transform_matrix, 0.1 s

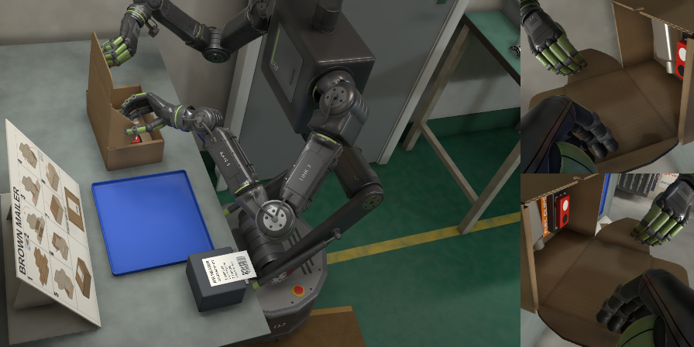R 522 -283 984, 90 13 -42, -15 99 -1, 28, tips 15 21 125, 21 65 126, 4 64 126, -13 65 121, -27 65 109. L 505 -21 984, 90 -6 -42, 6 100 -1, 24, tips 15 -24 124, 21 -62 125, 4 -63 125, -12 -62 122, -28 -65 110. Base. Camera 776 1087 2112, -36 -58 -73, -92 34 19
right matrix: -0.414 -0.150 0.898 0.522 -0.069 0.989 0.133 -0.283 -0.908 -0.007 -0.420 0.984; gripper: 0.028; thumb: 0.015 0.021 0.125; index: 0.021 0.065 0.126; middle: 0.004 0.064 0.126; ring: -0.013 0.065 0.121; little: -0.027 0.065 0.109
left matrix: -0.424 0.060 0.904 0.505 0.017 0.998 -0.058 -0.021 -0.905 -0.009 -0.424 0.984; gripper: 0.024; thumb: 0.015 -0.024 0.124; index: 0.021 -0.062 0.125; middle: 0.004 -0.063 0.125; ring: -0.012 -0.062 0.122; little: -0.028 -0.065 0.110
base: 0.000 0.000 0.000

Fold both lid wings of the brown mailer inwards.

right matrix: -0.414 -0.115 0.903 0.513 -0.052 0.993 0.102 -0.276 -0.909 -0.004 -0.417 0.983; gripper: 0.018; thumb: 0.015 0.032 0.123; index: 0.021 0.063 0.125; middle: 0.004 0.064 0.125; ring: -0.013 0.060 0.121; little: -0.027 0.061 0.109
left matrix: -0.424 0.026 0.905 0.496 0.005 1.000 -0.026 -0.029 -0.906 -0.007 -0.424 0.983; gripper: 0.014; thumb: 0.016 -0.036 0.122; index: 0.021 -0.060 0.124; middle: 0.004 -0.063 0.124; ring: -0.012 -0.060 0.122; little: -0.028 -0.062 0.109
